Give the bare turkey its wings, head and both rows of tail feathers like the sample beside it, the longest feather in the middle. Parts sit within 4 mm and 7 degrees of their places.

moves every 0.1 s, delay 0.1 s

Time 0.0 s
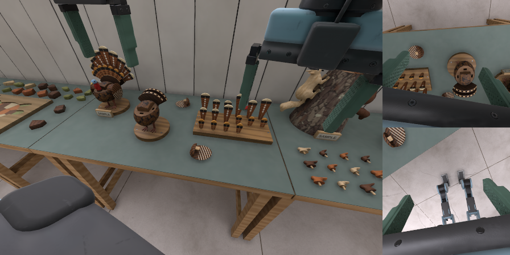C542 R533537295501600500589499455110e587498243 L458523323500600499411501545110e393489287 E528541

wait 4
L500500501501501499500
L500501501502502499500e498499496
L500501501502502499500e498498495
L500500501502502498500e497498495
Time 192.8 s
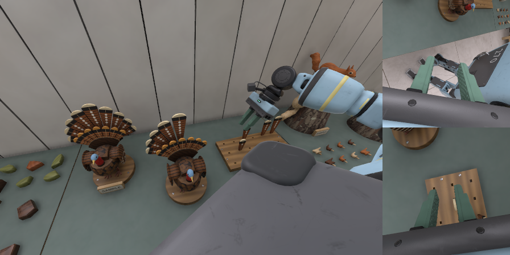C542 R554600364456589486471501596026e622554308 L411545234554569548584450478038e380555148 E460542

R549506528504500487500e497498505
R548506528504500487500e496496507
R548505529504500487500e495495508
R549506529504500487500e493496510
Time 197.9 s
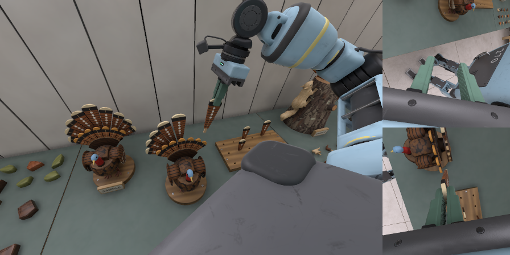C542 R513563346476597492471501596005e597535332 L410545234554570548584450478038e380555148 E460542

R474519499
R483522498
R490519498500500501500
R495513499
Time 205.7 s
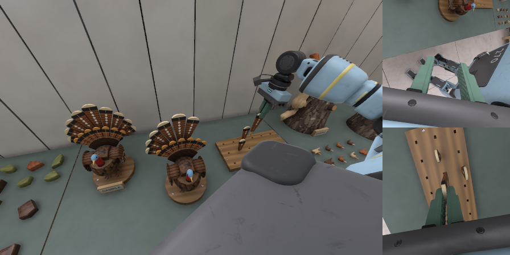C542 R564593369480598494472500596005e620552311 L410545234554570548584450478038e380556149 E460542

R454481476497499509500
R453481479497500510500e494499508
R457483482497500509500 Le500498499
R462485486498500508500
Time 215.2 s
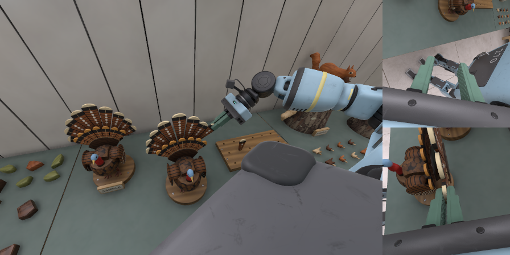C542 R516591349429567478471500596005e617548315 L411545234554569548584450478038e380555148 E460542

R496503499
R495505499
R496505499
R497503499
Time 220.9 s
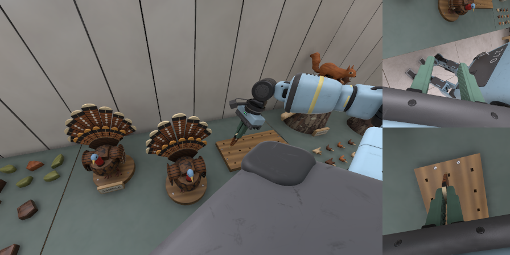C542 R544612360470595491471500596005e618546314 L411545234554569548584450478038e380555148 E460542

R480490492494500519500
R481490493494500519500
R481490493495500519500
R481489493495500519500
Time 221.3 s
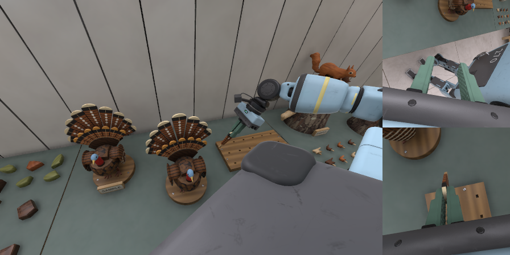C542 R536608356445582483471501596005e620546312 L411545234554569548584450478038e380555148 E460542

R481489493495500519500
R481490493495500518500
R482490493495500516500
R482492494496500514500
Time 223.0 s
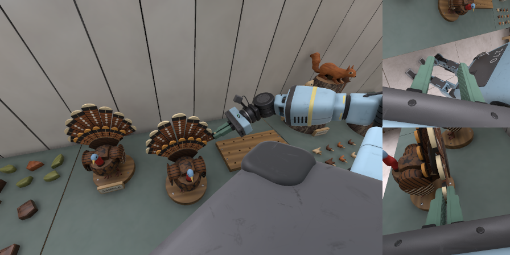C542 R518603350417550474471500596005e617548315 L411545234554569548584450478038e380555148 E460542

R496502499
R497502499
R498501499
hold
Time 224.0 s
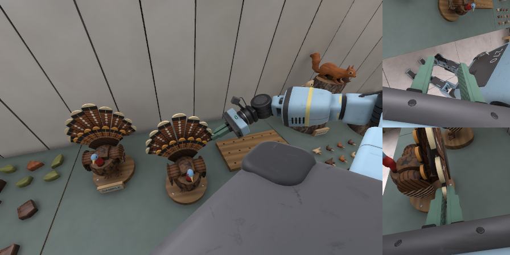C542 R516604349417550474471500596005e616549316 L411545234554569548584450478038e380555148 E460542

R493503498500500500512
hold
hold
hold
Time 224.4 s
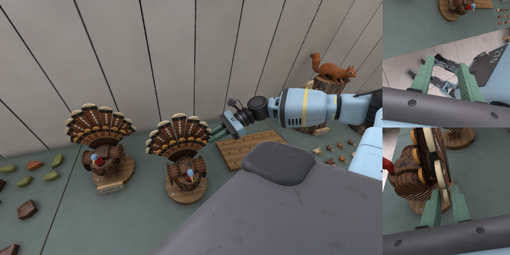C542 R513605348417550474471500596017e615549318 L411545234554569548584450478038e380555148 E460542

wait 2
R504498501
R510495502500500500504
R520490503
R529486503500500500526e516499482
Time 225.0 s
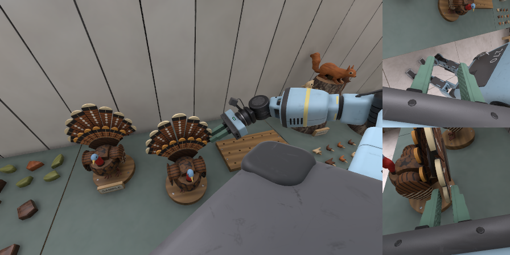C542 R516604349417550474471500596021e617548315 L411545234554569548584450478038e380555148 E460542

R538484500
R544484497500500500515
R545486495
R542488494
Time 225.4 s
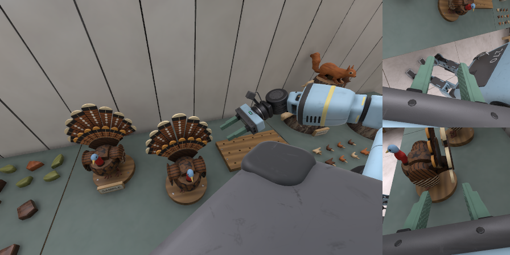C542 R531598349417550475471500596050e623547306 L411545234554569548584450478038e380555148 E460542

R536489495
R529491495
R520494496
R515496498
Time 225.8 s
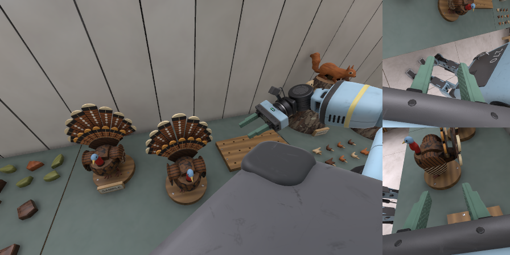C542 R548593347417550475471500596050e629546295 L411545234554569548584450478038e380555148 E460542

R508498499
R503499500
hold
R500500500
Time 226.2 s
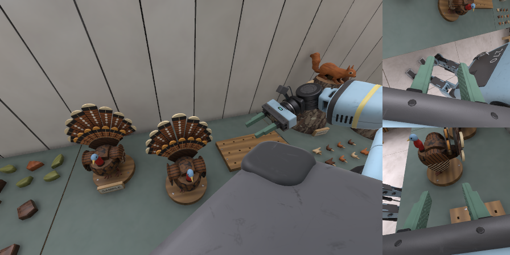C542 R551592347417550475471500596050e630545293 L411545234554569548584450478038e380555148 E460542

hold
hold
hold
hold
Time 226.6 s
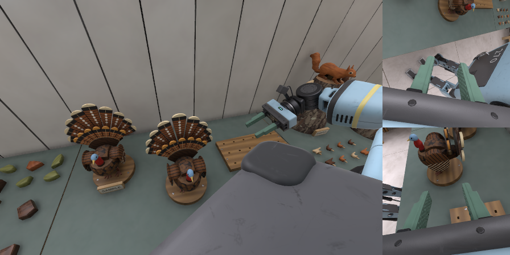C542 R551592347417550474471500596050e630545293 L411545234554569548584450478038e380555148 E460542

hold
hold
hold
hold
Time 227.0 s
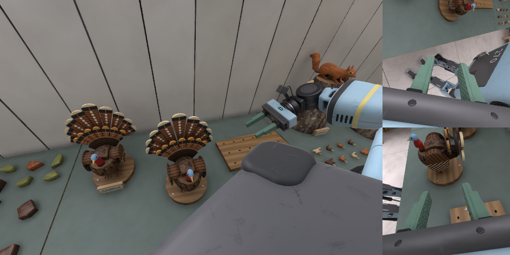C542 R551592347417550474471500596050e630545293 L411545234554569548584450478038e380555148 E460542

done
